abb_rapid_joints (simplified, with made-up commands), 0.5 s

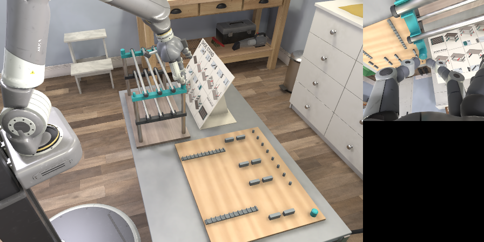R joints 26 15 33 109 -41 52 -41, 616 -18 315, 28 -16 -95, 64 76 6, 12, tips 0 -20 176, 30 124 158, 0 16 178, -30 124 157. Torso joints 721. Base. Camera 49 -799 900, 45 62 -64, 81 -59 -1
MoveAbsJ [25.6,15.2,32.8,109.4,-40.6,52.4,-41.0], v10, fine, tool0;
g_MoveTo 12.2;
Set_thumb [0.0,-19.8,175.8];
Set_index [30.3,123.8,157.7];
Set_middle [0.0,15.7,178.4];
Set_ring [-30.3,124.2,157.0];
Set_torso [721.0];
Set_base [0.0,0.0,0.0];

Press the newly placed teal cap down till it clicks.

MoveAbsJ [25.5,15.4,32.7,109.5,-40.8,52.2,-40.8], v10, fine, tool0;
g_MoveTo 0.0;
Set_thumb [0.0,-10.6,175.8];
Set_index [30.3,124.4,157.1];
Set_middle [0.0,7.8,178.5];
Set_ring [-30.3,124.5,156.4];
Set_base [-0.1,0.0,0.0];
